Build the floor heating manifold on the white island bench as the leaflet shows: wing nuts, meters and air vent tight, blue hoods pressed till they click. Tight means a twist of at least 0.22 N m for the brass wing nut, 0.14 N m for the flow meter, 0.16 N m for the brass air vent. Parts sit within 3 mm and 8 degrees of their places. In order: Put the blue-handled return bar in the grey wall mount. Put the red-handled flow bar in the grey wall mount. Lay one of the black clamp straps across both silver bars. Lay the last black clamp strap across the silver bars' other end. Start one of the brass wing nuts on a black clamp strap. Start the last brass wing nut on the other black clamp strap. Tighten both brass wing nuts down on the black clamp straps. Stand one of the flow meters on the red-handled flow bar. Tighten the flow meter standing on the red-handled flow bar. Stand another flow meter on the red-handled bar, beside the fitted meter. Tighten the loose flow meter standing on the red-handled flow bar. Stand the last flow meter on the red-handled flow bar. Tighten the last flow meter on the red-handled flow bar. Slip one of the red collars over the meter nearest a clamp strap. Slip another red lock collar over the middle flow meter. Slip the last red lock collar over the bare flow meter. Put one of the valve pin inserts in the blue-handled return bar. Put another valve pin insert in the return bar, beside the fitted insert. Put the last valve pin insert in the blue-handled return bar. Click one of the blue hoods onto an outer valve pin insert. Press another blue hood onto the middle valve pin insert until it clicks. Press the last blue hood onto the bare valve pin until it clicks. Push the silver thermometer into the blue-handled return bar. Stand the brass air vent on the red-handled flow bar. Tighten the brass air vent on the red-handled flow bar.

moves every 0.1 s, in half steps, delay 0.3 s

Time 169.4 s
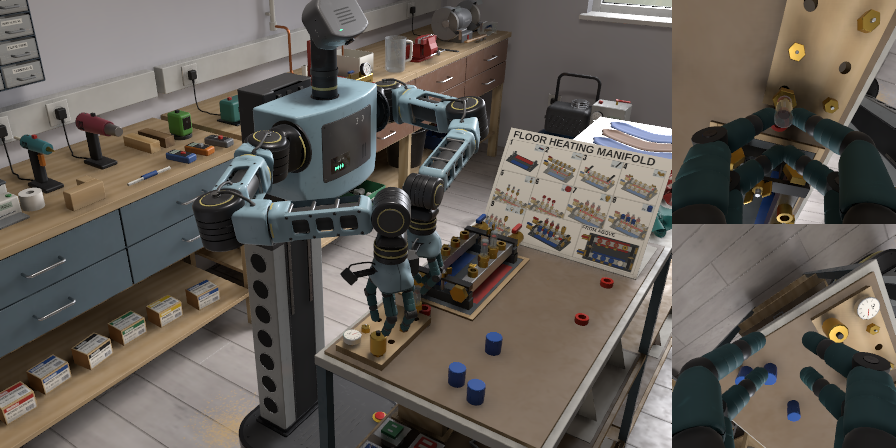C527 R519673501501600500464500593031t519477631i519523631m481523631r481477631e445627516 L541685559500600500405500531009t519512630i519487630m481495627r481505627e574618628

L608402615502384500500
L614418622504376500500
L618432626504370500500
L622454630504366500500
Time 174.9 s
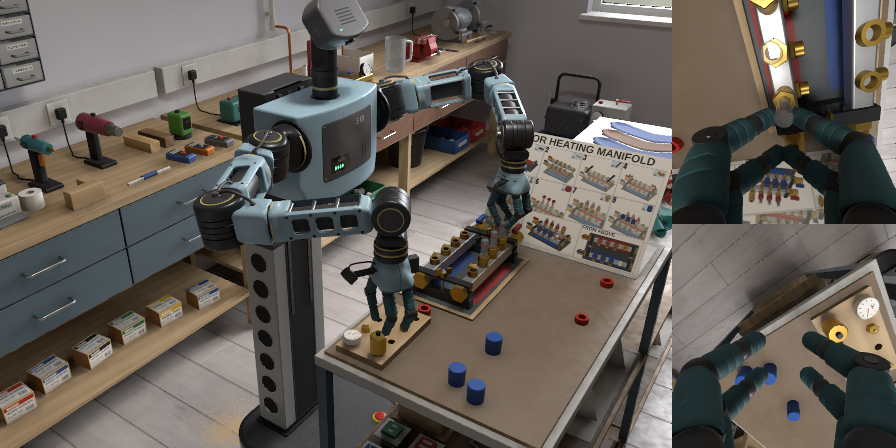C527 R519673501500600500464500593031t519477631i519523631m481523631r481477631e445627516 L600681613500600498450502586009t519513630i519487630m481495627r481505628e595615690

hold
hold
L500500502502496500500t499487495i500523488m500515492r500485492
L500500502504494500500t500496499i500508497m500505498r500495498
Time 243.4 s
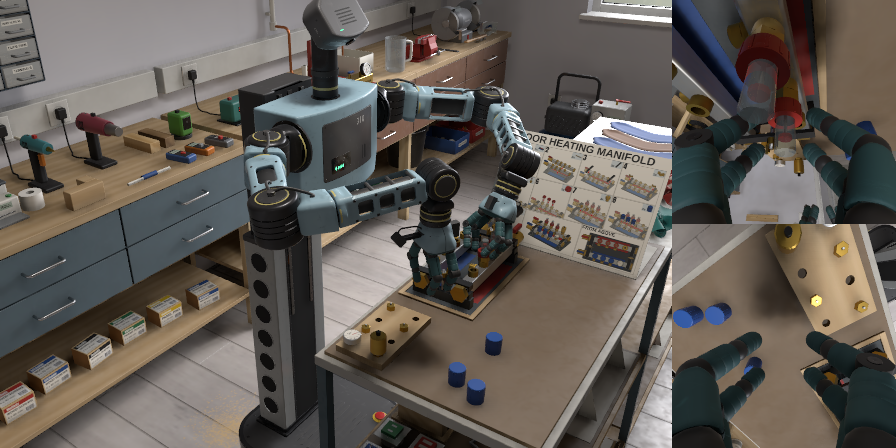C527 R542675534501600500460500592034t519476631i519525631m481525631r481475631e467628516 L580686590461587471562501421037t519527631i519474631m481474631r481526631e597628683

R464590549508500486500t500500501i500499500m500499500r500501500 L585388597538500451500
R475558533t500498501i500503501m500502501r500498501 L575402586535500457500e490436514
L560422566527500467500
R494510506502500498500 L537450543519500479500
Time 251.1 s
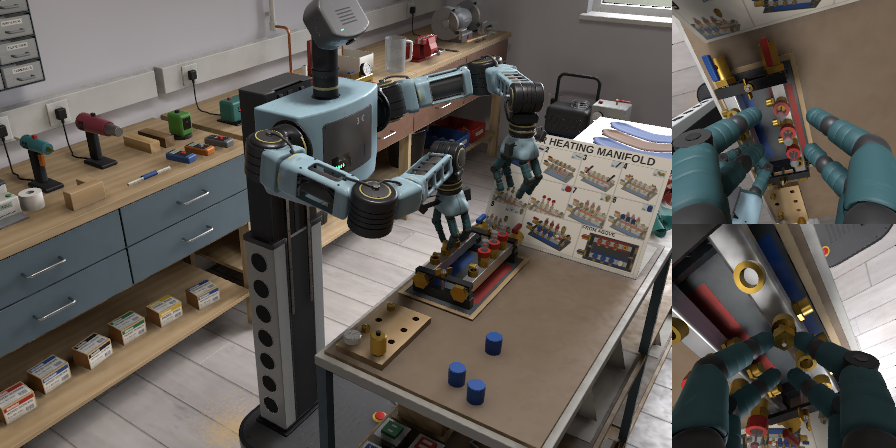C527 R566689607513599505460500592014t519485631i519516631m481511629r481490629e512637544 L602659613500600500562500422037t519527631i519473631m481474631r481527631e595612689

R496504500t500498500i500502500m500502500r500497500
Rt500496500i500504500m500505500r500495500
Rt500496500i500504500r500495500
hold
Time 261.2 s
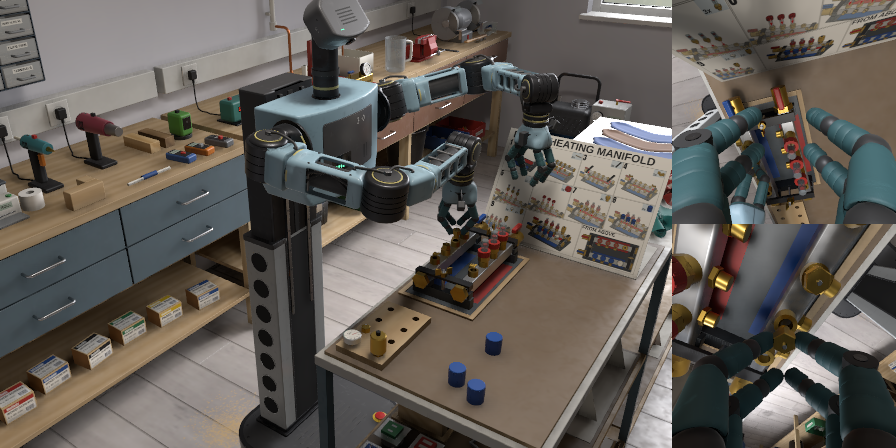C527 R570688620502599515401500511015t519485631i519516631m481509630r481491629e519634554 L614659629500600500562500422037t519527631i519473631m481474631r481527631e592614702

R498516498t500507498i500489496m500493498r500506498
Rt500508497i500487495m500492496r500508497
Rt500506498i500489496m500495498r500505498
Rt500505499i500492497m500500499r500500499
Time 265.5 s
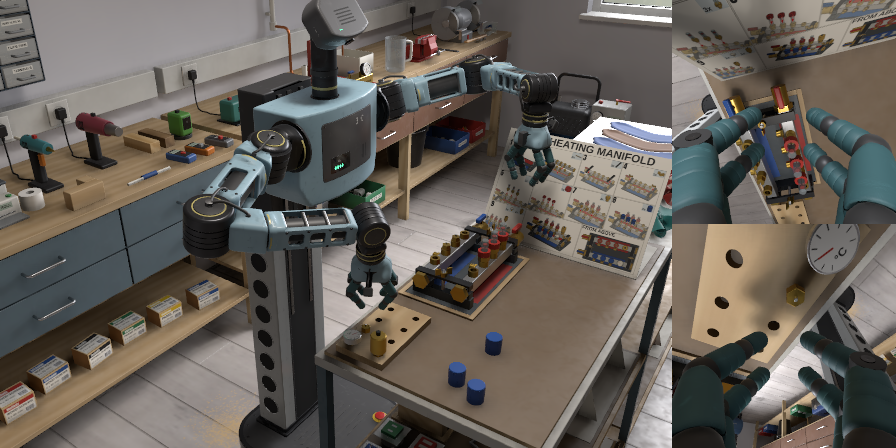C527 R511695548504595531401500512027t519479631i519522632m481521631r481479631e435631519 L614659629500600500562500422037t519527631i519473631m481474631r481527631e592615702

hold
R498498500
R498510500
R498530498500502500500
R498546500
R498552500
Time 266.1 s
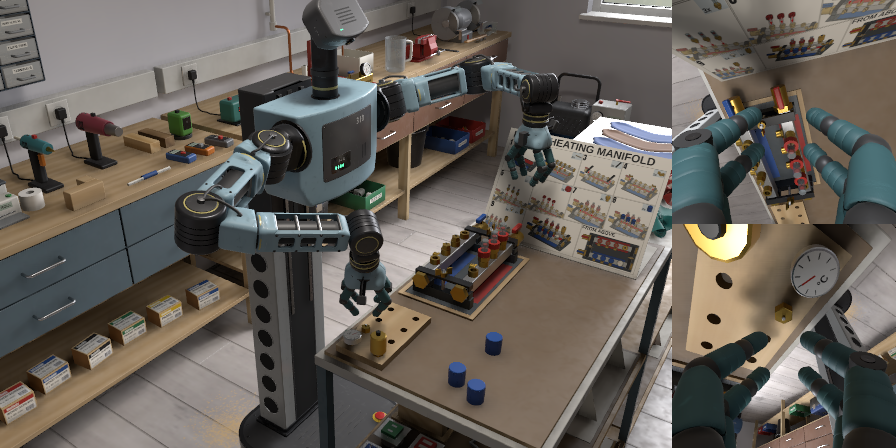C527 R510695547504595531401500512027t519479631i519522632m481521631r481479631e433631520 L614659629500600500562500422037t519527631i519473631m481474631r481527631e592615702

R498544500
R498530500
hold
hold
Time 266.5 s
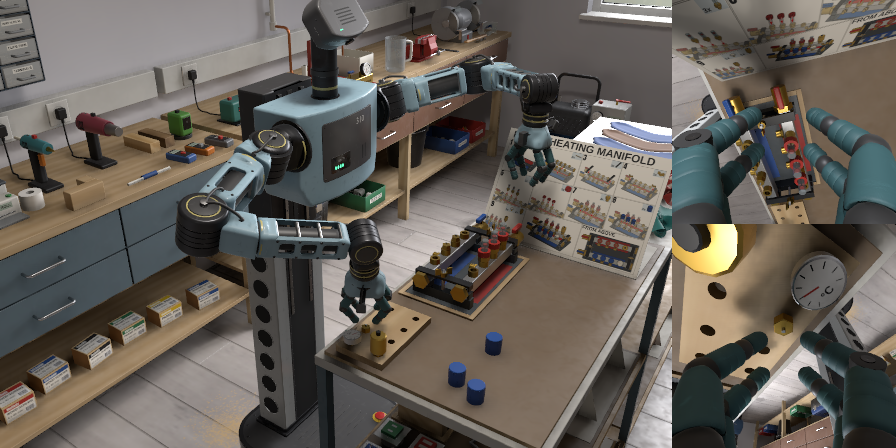C527 R510702546504595531401500512027t519479631i519522632m481521631r481479631e434633520 L614659629500600500562500422037t519527631i519473631m481474631r481527631e592615702

hold
hold
Rt500505500i500494500m500495500r500506500
hold
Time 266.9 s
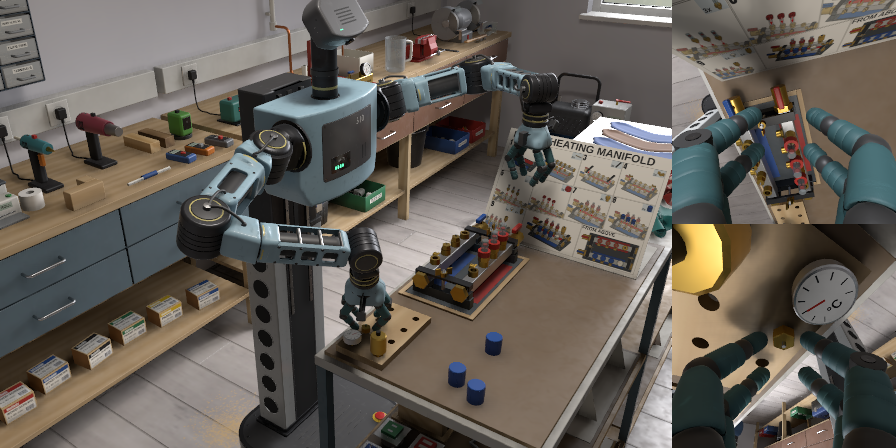C527 R510705546504595531401500512027t519478631i519522631m481521631r481479631e435633520 L614659629500600500562500422037t519527631i519473631m481474631r481527631e592615702

Rt500505500m500495500
R500502502t500504500i500494500m500496500r500504500
Rt500511496i500482494m500484494r500516494
Rt500520490i500469484m500470484r500530484
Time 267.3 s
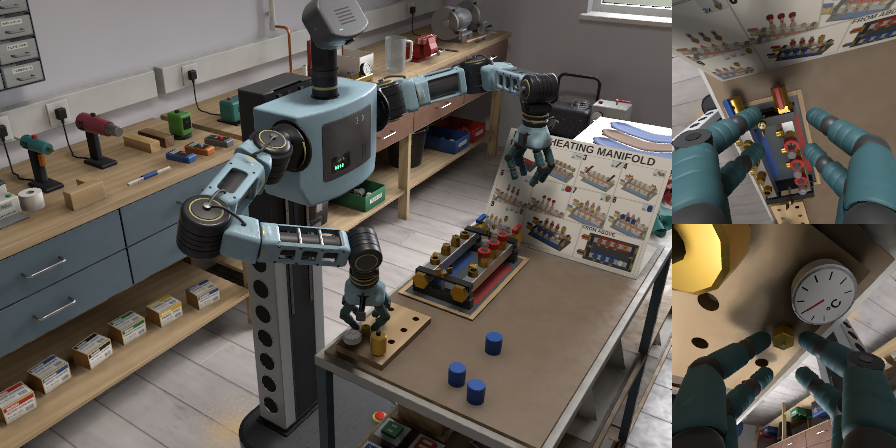C527 R510705546504595530401500512020t519483631i519519632m481517631r481483631e435633520 L614659629500600500562500422037t519527631i519473631m481474631r481527631e592615702

Rt500521489i500468481m500470482r500530482
Rt500513494i500477489m500487493r500513493
Rt500506498i500487495m500497499r500504498
Rt500505498i500488495m500498499r500503499
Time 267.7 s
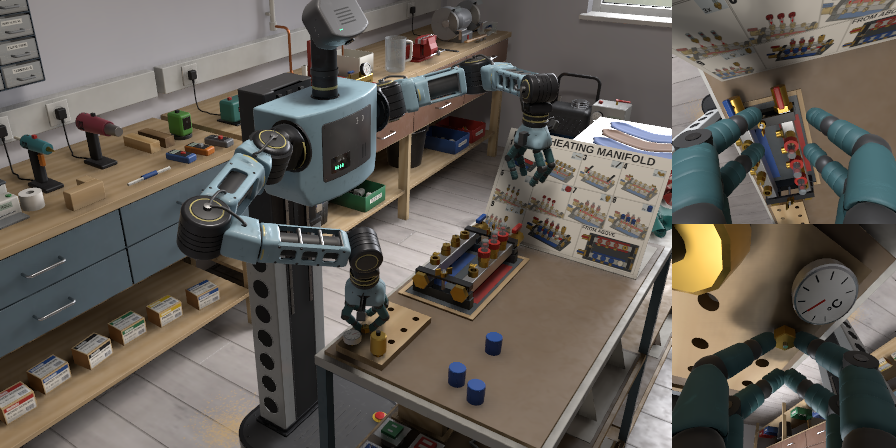C527 R510705546504595531401500512012t519487630i519515631m481505627r481495627e435634520 L614659629500600500562500422037t519527631i519473631m481474631r481527631e592615702

Rt500507498i500487495m500496498r500504498
Rr500505498
Rt500509497i500485494m500494497r500506497
hold
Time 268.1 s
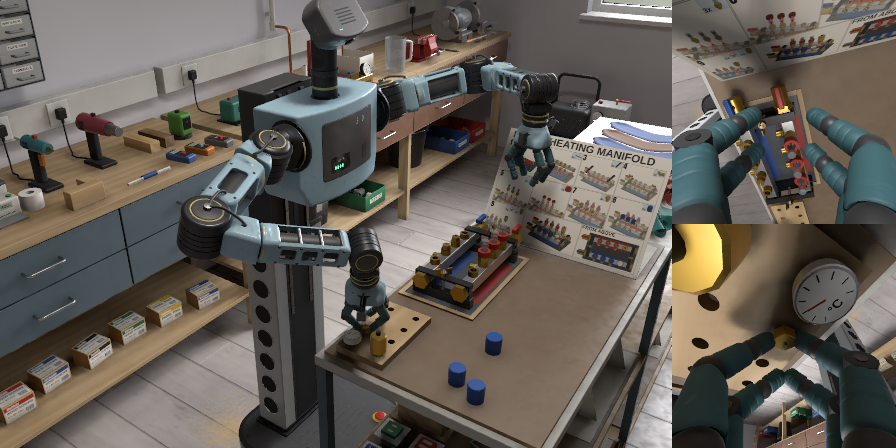C527 R510705546504595531401500512013t519486630i519515631m481507628r481494628e435634520 L614659629500600500562500422037t519527631i519473631m481474631r481527631e592615702

R498496502t500508497i500487495m500495498r500505498
R498466502
R500430504
R515396522t500505499i500492497m500499500r500501500e508472494
R533384545t500505498i500490496r500502499e536482487
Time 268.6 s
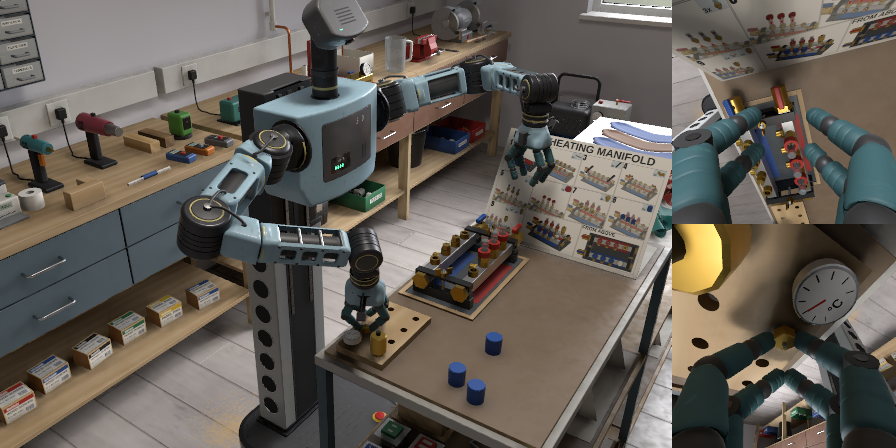C527 R510705546504595531401500512013t519486630i519515631m481507628r481494628e434633520 L614659629500600500562500422037t519527631i519473631m481474631r481527631e592615702

R559398578t500506498i500489496m500497499e581492477
R579424604r500503498e617508474
R594448621e651512479
R600464629i500490497m500497499e664510489
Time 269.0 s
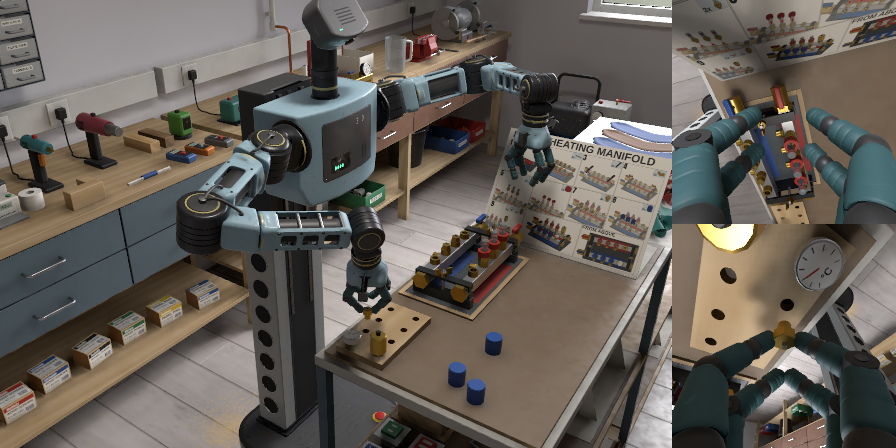C527 R513690550504595530401501513014t519486630i519515631m481507628r481494628e438630518 L614659629501600500562500422037t519527631i519473631m481474631r481527631e592614702

R602474633502498500500m500498499r500502499e674512506
R602482635e673512523
R602488637e671510541
R602492637e666506559
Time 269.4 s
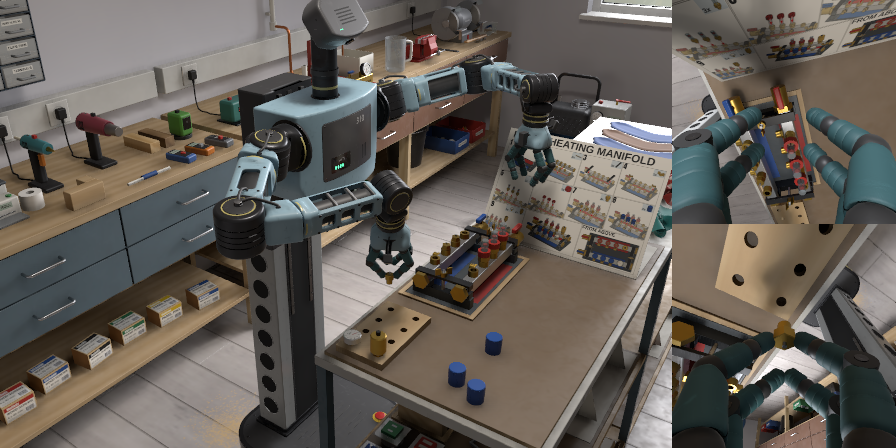C527 R528681568503595530401500512014t519486630i519515631m481507628r481494628e462632516 L614659629500600500562500422037t519527631i519473631m481474631r481527631e592614702

R602494637e658504575
R602498637i500490496e647500587
R602502637
R602504635502500498500
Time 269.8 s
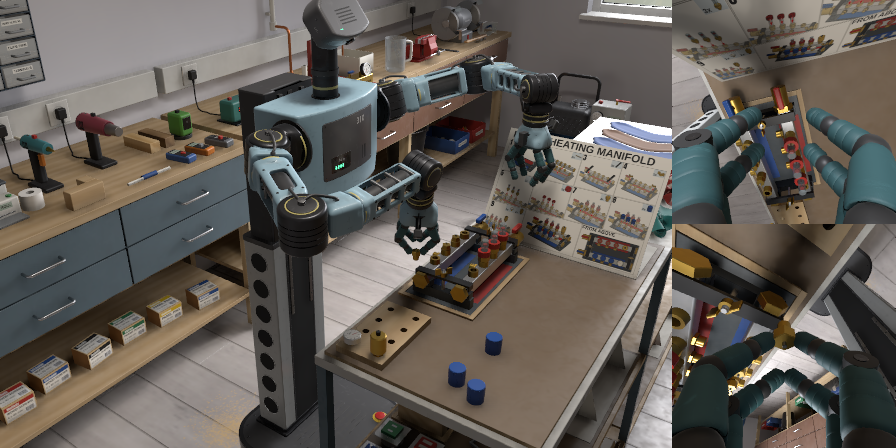C527 R545679589502595531401499511014t519486630i519515631m481507628r481494628e489633523 L614659629501600500562500422037t519527631i519473631m481474631r481527631e592614702

R602510633
R600516629
R586526611
R567530588
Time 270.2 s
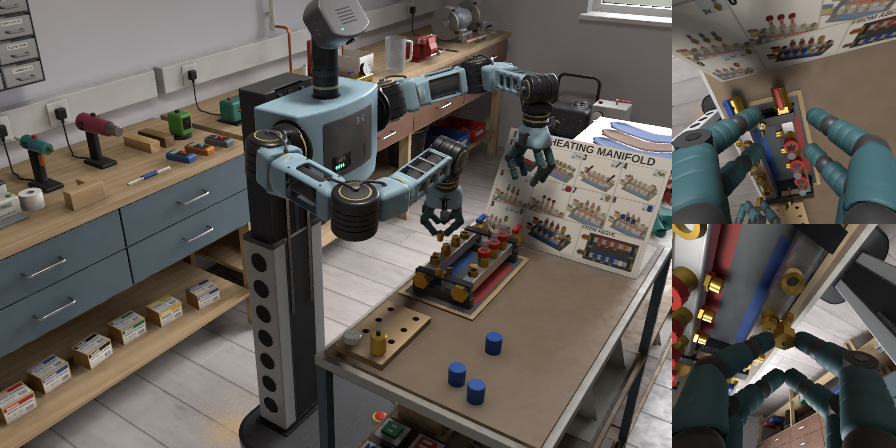C527 R562680610501595531401498511014t519486630i519515631m481507628r481494628e510633540 L614659630500600500562500422037t519527631i519473631m481474631r481527631e592614702

R540526555
R519516525500500496500
R504506508
Rt500505499i500492497m500499500r500501500
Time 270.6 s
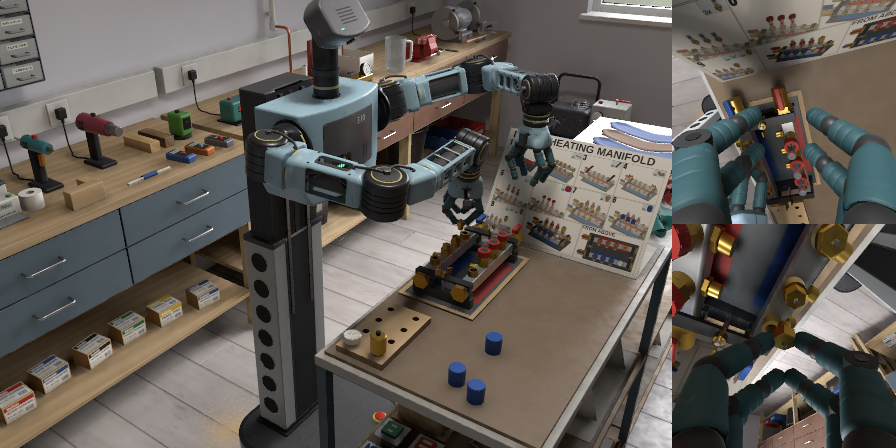C527 R575684628501595531401497511014t519486630i519515631m481507628r481494628e521634557 L614659630500600500562500422037t519527631i519473631m481474631r481527631e592614702

Rt500503499i500495498m500503501r500498501
Rt500502499i500496498m500504501r500497501
R498502500502500498500i500496499r500497501
R498508498
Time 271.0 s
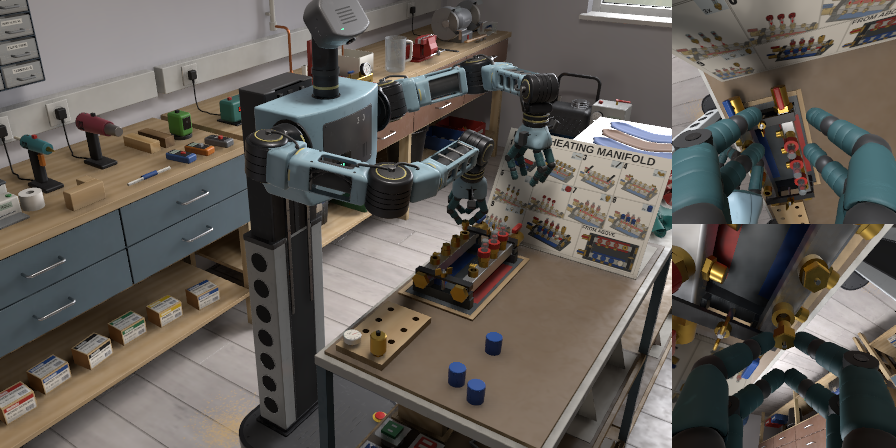C527 R577685630502595531401499511014t519485631i519515631m481507628r481493628e521634558 L614659629500600500562500422037t519527631i519473631m481474631r481527631e592614702

R498514496502500498500t500503499i500494498m500499500r500501500
R498518496502500498500t500505499i500492497m500497499r500503499
R498516498m500496499
Ri500492497r500503499
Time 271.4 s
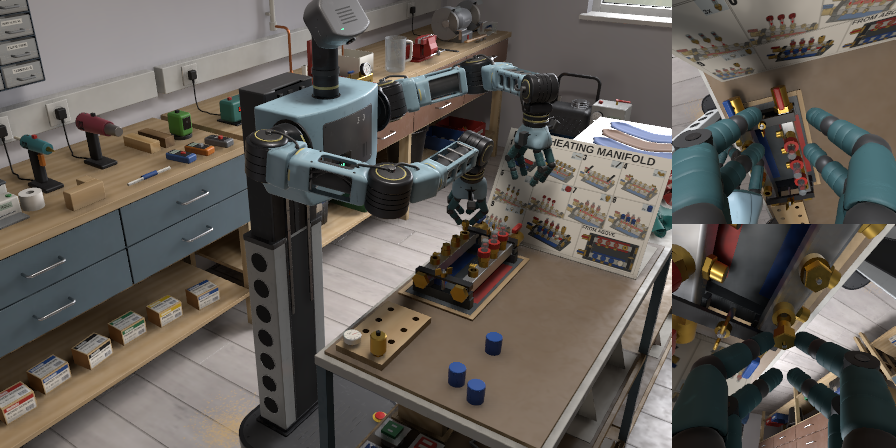C527 R577686630503595532401499511015t519485630i519516631m481511629r481491629e521635558 L614659630500600500562500422037t519527631i519473631m481474631r481527631e592614702

Rr500501500
Ri500493498m500501500r500499500
R496500500t500503499i500495499
Rm500502501r500498501
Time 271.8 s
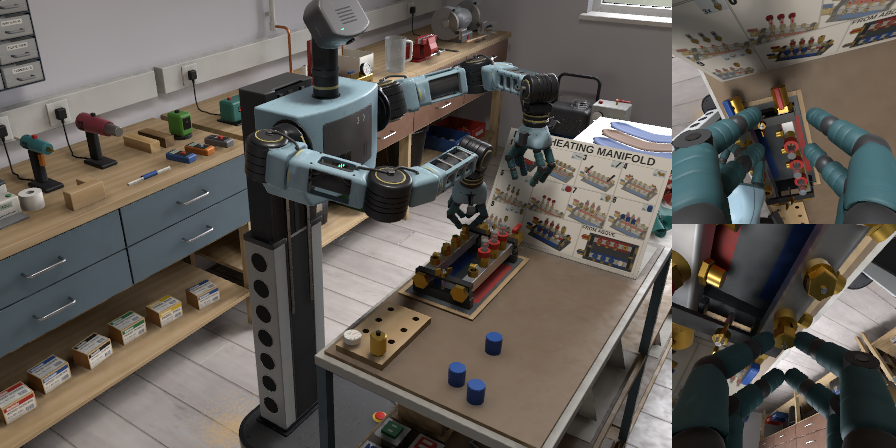C527 R577688629503594533401500511014t519485631i519516631m481508629r481493628e520636558 L614659629500600500562500422037t519527631i519473631m481474631r481527631e592614702

R496500500
R496508500
R496514500t500502499i500496498
R498514500t500501500i500499500
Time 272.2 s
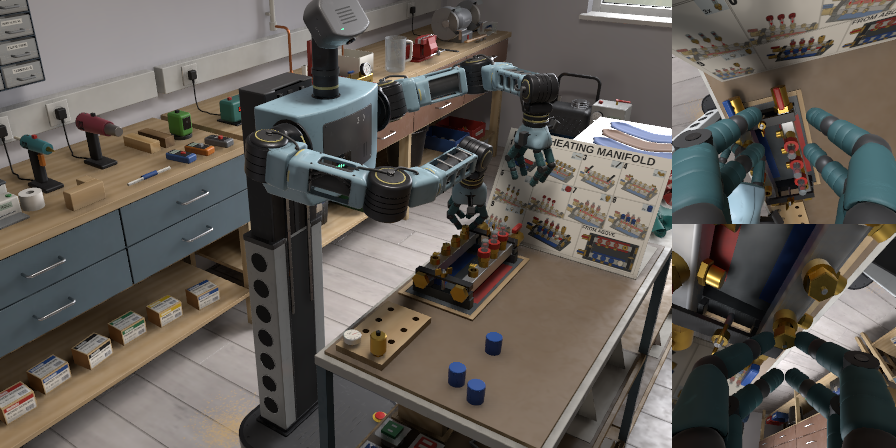C527 R577689629503594533401500511015t519485631i519516631m481509629r481492629e520636558 L614659630500600500562500422037t519527631i519473631m481474631r481527631e592614702

Rt500499500i500501500
Rt500497500i500503500m500503500r500497500
Rt500495500i500505500m500505500r500495500
hold
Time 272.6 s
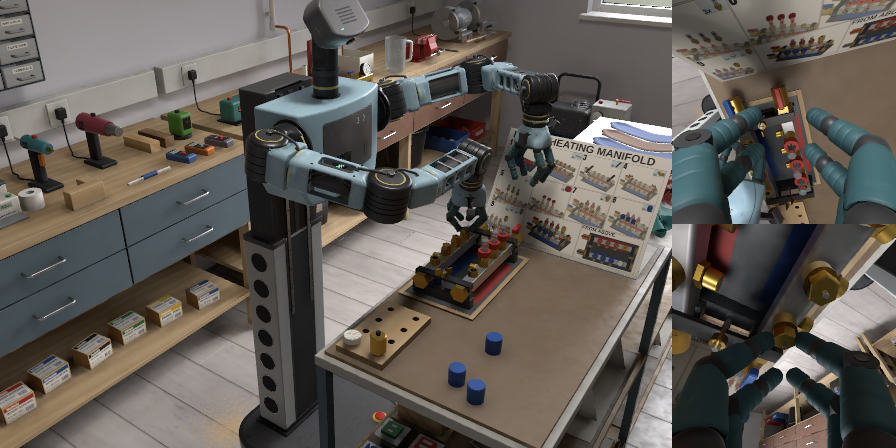C527 R577690629503594533401500511015t519485631i519517631m481510629r481491630e520637558 L614659629500600500562500422037t519527631i519473631m481474631r481527631e592614702

Ri500502500m500505500r500494500
Rm500505501r500494501
Ri500499500m500505501r500495501
Rr500496501
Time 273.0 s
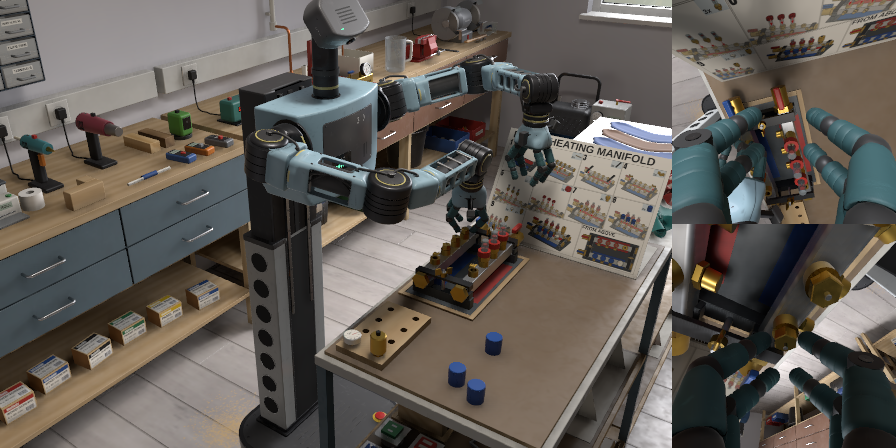C527 R577691629503594533401500511024t519481631i519521631m481514630r481487630e520637558 L614659630500600500562500422037t519527631i519473631m481474631r481527631e592614702

Rm500503501
hold
hold
R496464490t500490500i500510499m500511500r500489500
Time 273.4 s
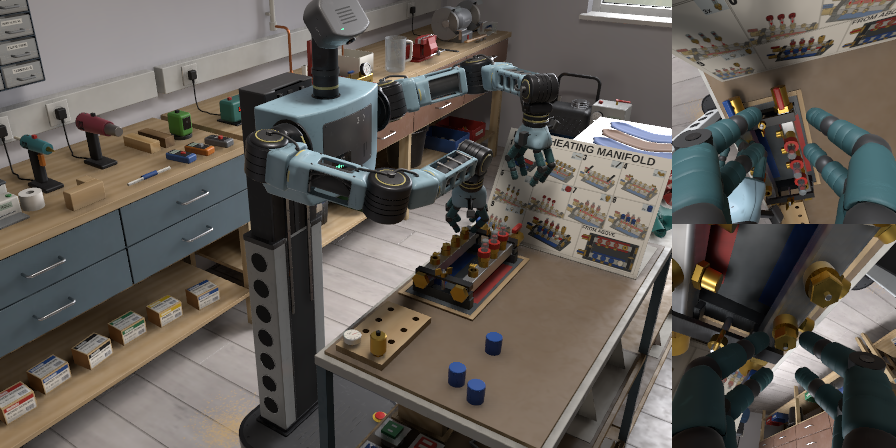C527 R577691629503594533401500511024t519480631i519520631m481519631r481481631e520637558 L614659630500600500562500422037t519527631i519473631m481474631r481527631e592614702

R495432474498502500500
R496408438498504500500i500509500m500509500
R497408400496508502500i500504500
R498428368496510502500r500498500
R499452346494512502500
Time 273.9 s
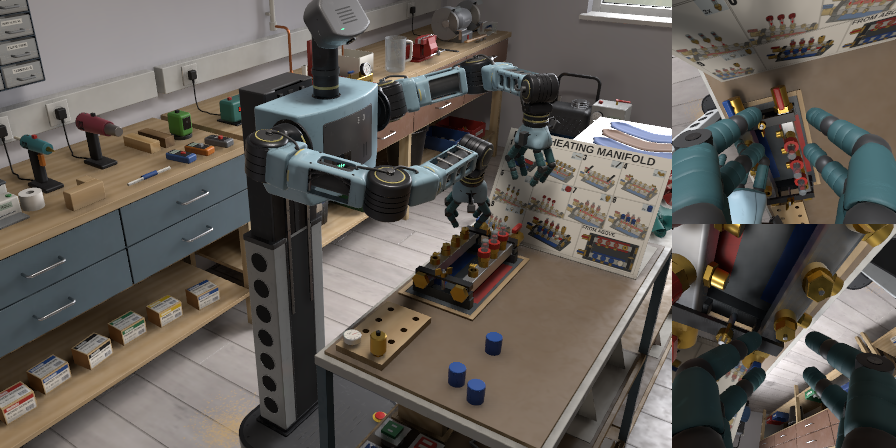C527 R577683626504595532401500512042t519471631i519529631m481529631r481472631e520633555 L614659630500600500562500422037t519527631i519473631m481474631r481527631e592614702

R499478336494512502500
R497496332492514502500
R497510330492514502500
R497520330492514502500
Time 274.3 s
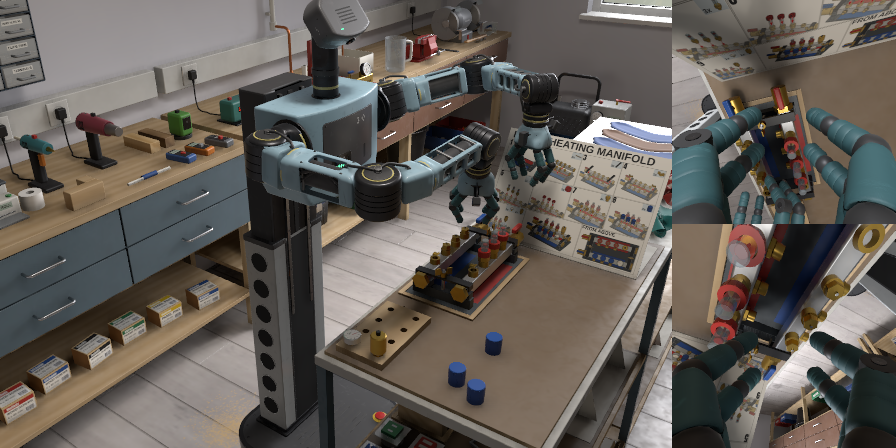C527 R577674604505595530402500518044t519470631i519530631m481530631r481470631e513629543 L614659629500600500562500422037t519527631i519473631m481474631r481527631e592614702

R497530332492514502500
R497536334492512502500
R499544336494514502500
R497550338494512502500
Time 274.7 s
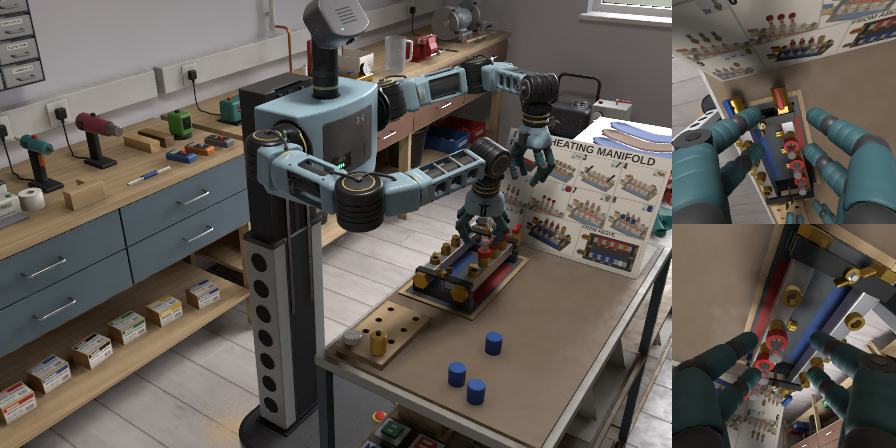C527 R577676578506596526403500525044t519470631i519530631m481530631r481470631e504629533 L614659629500600500562500422037t519527631i519473631m481474631r481527631e592614702

R497558340494514500500
R497564348492512500500
R496568372494510500500
R497566402494508500500
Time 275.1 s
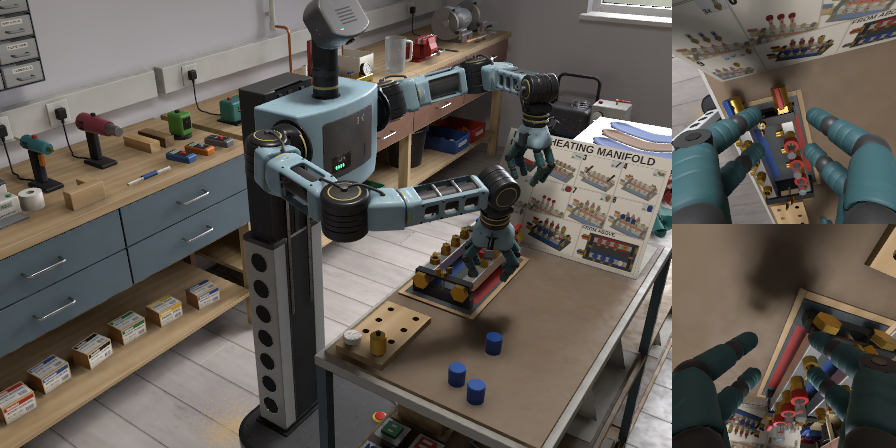C527 R578684552507597523405499532044t519470631i519530631m481530631r481470631e498632528 L614659629500600500562500422037t519527631i519473631m481474631r481527631e592614702

R496548440
hold
hold
hold
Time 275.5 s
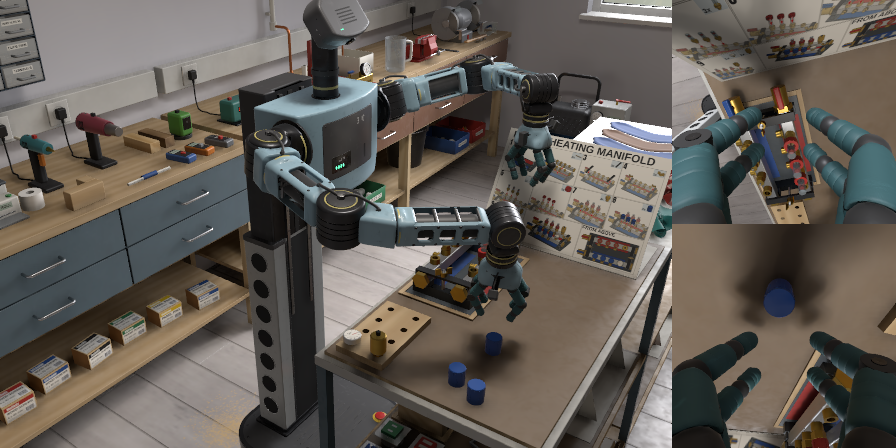C527 R577694534507598521407499536044t519470631i519530631m481530631r481470631e497635528 L614659629500600500562500422037t519527631i519473631m481474631r481527631e592614702

hold
hold
R498520500
R496540500498502500500
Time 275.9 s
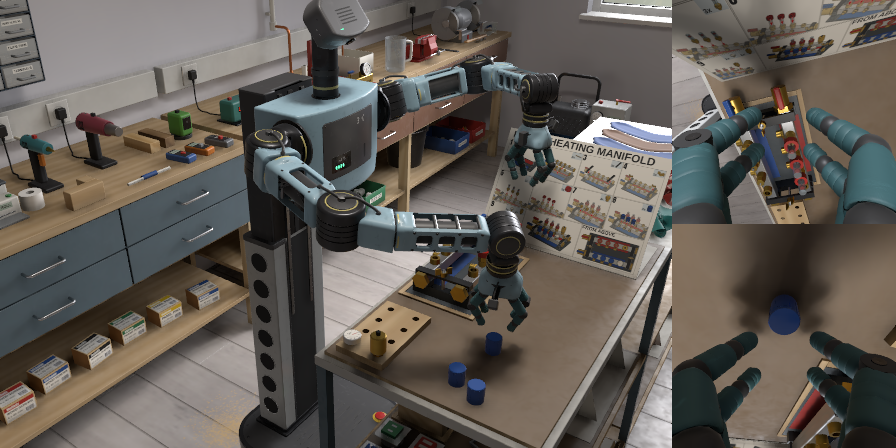C527 R577695533508598520407500537044t519470631i519530631m481530631r481470631e497635528 L614659629500600500562500422037t519527631i519473631m481474631r481527631e592614702

R496554500
R496554500t500506500i500494500m500494500r500505500
R498538500t500512500i500488500m500488500r500511500
R498522500t500512500i500488500m500488500r500511500
Rt500501500i500498500m500498500r500502500
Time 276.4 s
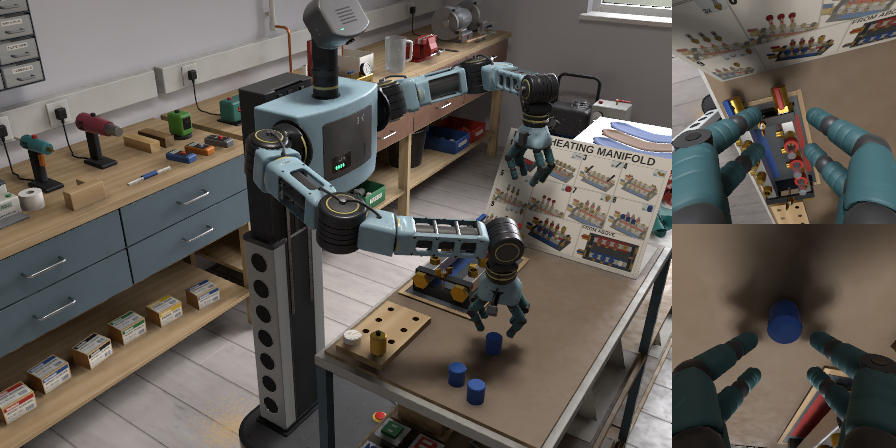C527 R577701533507598519407500537044t519470631i519530631m481530631r481470631e497638529 L614659629500600500562500422037t519527631i519473631m481474631r481527631e592614702

R496504500t500507497i500487495m500489496r500511496
Rt500518492i500470486m500475487r500525488
R498502500t500528486i500459475m500462476r500538477
Ri500460477m500470481r500530482
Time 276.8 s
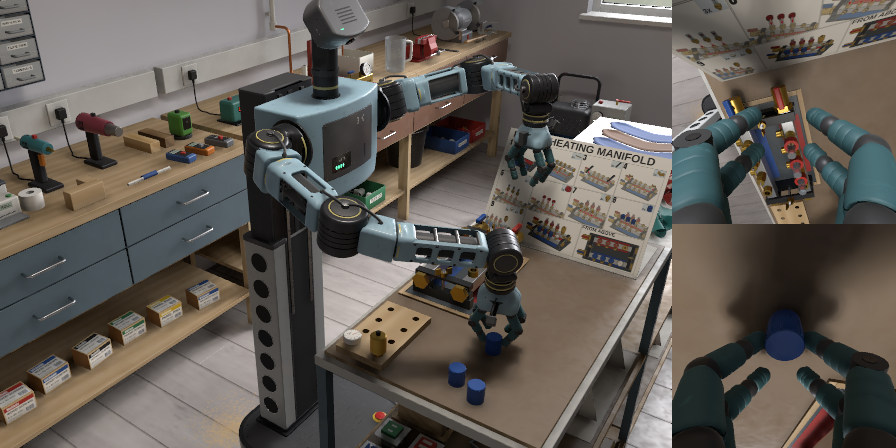C527 R577705533508598519407500537030t519478631i519524632m481520631r481479631e497639530 L614659630500600500562500422037t519527631i519473631m481474631r481527631e592614702

Rt500529486i500458475m500478486r500523486
Rt500528487
Rm500478486
hold
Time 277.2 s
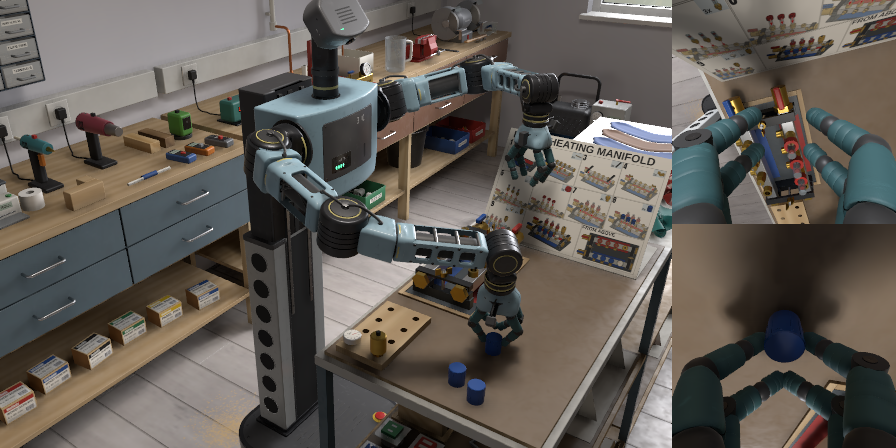C527 R577705533507598519407500537025t519480630i519521630m481505625r481495625e497640530 L614659629500600500562500422037t519527631i519473631m481474631r481527631e592614702

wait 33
R493472516498488498500
R487444534496472498500
R478420573492442496500
R467416607488412498500
R460424637486388498500
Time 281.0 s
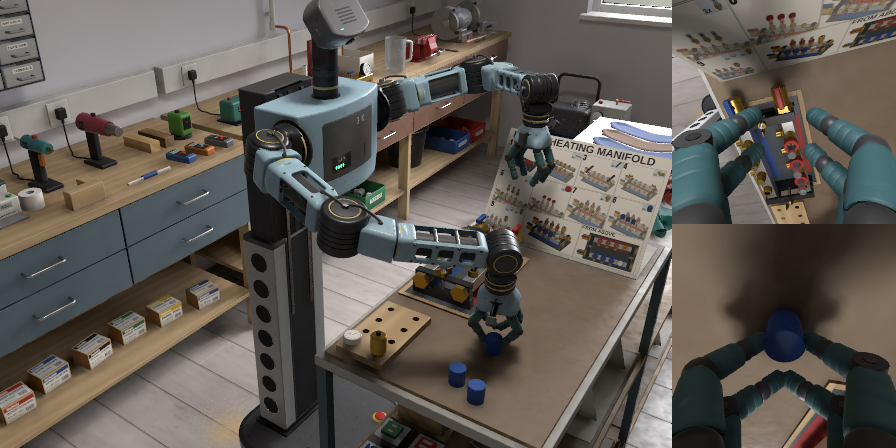C527 R577704534507598518406501535025t519480630i519521630m481505625r481495625e497638529 L614659629500600500562500422037t519527631i519473631m481474631r481527631e592614702

R455436654488372500500
R453450664490364504500i500457474
R451458666494360506500
R449466670496358510500
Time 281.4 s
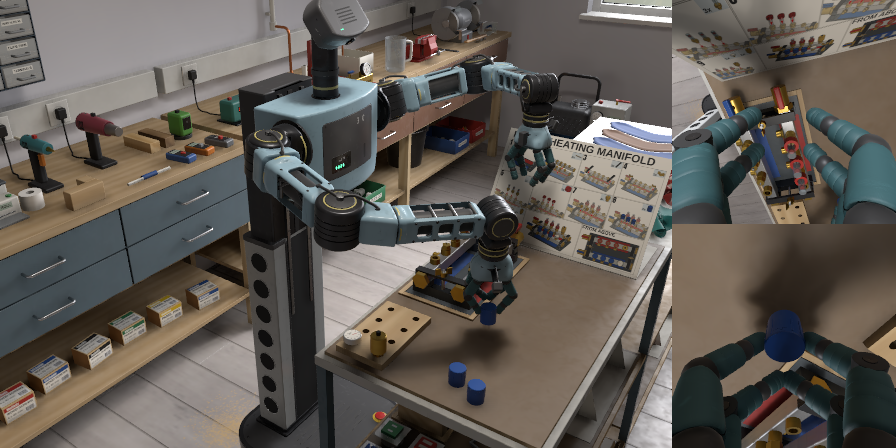C527 R573691550502599513401503489025t519480630i519521630m481505625r481495625e497633528 L614659629500600500562500422037t519527631i519473631m481474631r481527631e592614702

R449470670500358512500
R451474666504360514500
R453478656507370516500
R460484629508392514500
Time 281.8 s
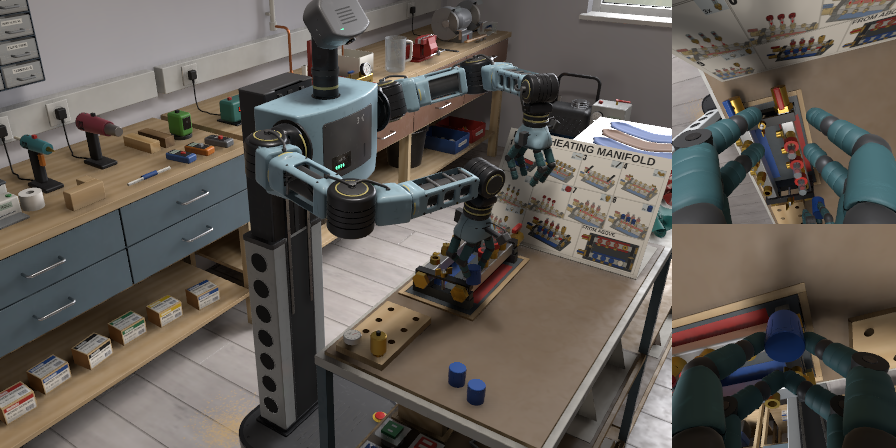C527 R566685576491599506435499424025t519480630i519521630m481505625r481495625e506630535 L614659629500600500562500422037t519527631i519473631m481474631r481527631e592614702

R467490599508418512500
R478494561506450508500
R487496528504474504500
R494498510502490502500
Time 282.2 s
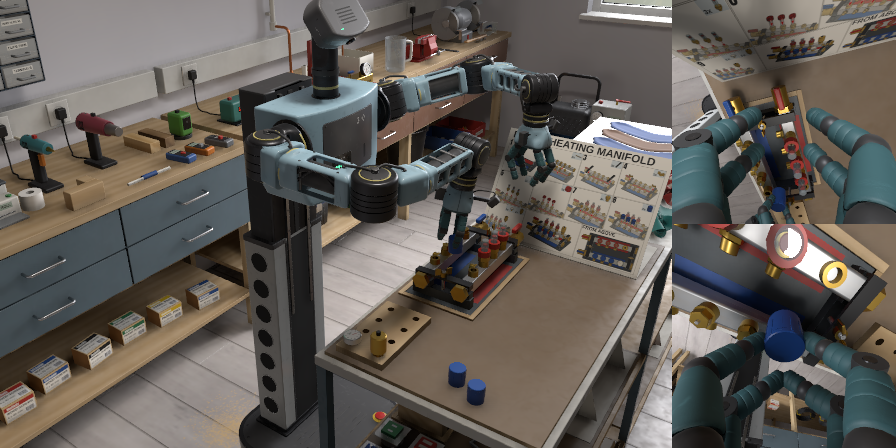C527 R559682599481598499498499400025t519480630i519521630m481505625r481495625e516629547 L614659630500600500562500422037t519527631i519473631m481474631r481527631e592614702

hold
hold
Rt499527488
R498502500500500502500
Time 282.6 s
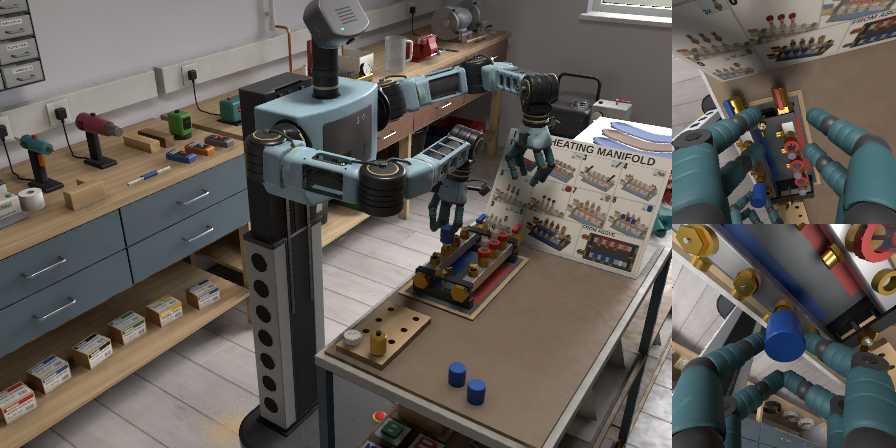C527 R557681605479598498515501401025t519480630i519521630m481505625r481495625e517629549 L614659629500600500562500422037t519527631i519473631m481474631r481527631e592614702

R498508502498500504500
R498516502498500506500
R498520502
R498520500498500504500
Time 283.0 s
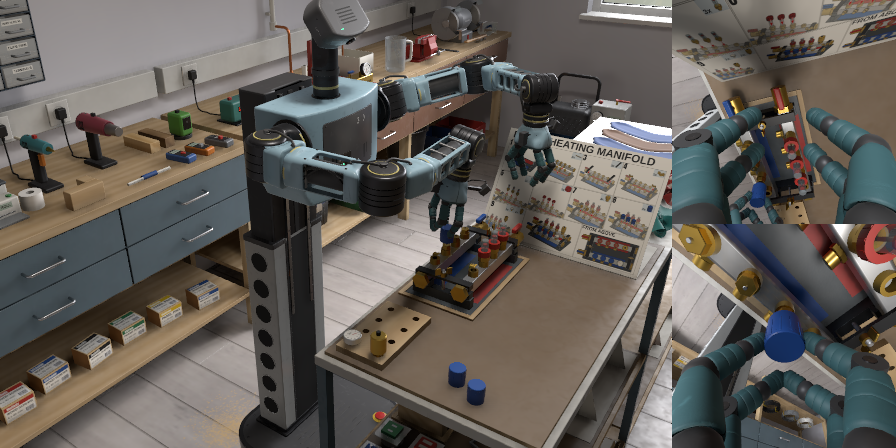C527 R557681605478598498515501401025t518480630i519521630m481505625r481495625e518629550 L614659630500600500562500422037t519527631i519473631m481474631r481527631e592614702

R498520500
R498516500
R498512498
R498506498500500498500
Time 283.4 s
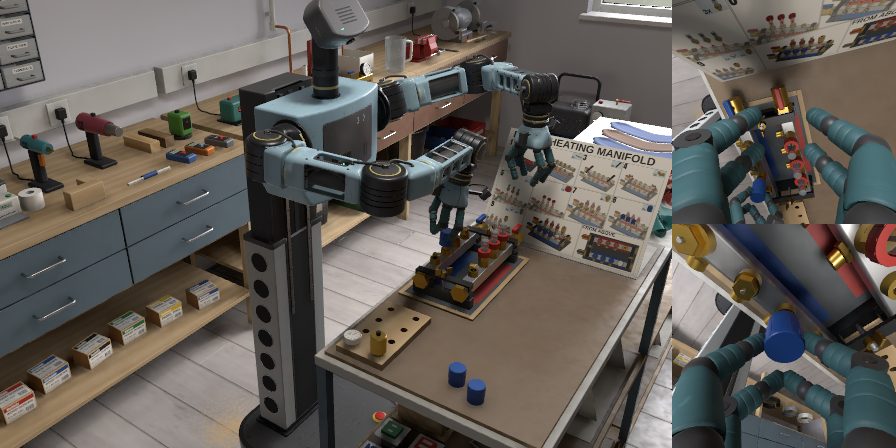C527 R558684605475597497515500401025t518480630i519521630m481505625r481495625e518631552 L614659630500600500562500422037t519527631i519473631m481474631r481527631e592614702

R496504500
hold
R494502500
hold
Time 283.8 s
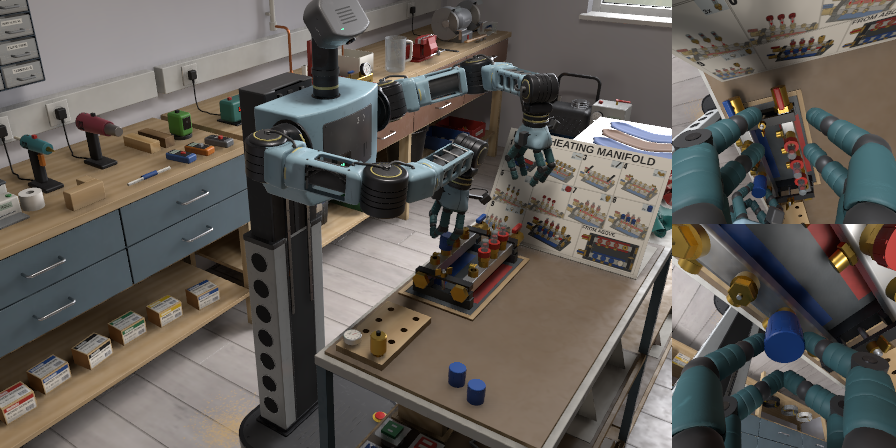C527 R558686605475597496515500401025t518480630i519521630m481505625r481495625e518631552 L614659630500600500562500422037t519527631i519473631m481474631r481527631e592614702

R496502498
R498504498
hold
R498506500
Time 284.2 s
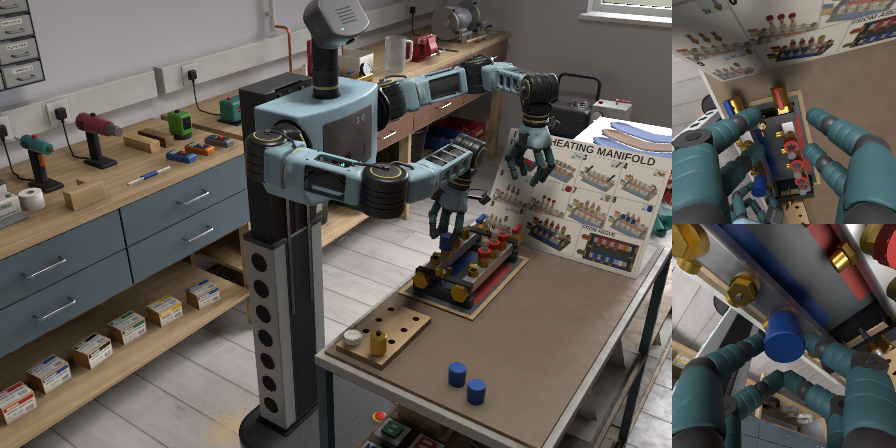C527 R557687605476597496515500401025t518480630i519521630m481505625r481495625e518631551 L614659630500600500562500422037t519527631i519473631m481474631r481527631e592614702

hold
hold
hold
R496496498
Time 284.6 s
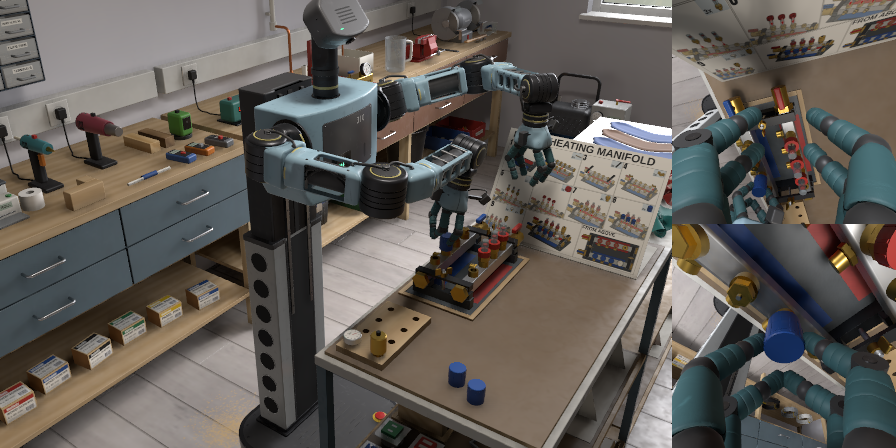C527 R558687605476597496515500401025t518480630i519521630m481505625r481495625e518631551 L614659630500600500562500422037t519527631i519473631m481474631r481527631e592614702

R496490498
R496490498
Rt501527488i499458474
R496494500i499458474
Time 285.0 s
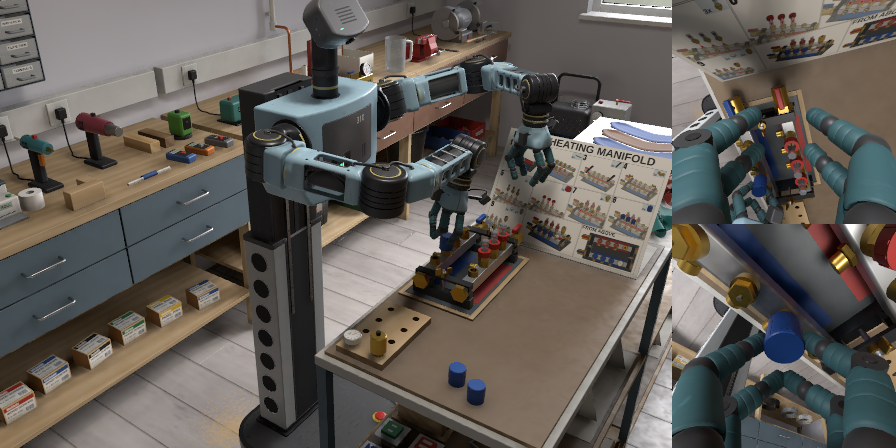C527 R558687605476597496515500401025t518480630i519521630m481505625r481495625e518631551 L614659630500600500562500422037t519527631i519473631m481474631r481527631e592614702

Ri499458474
Ri499458474
Ri499458474
R498500500i499458474
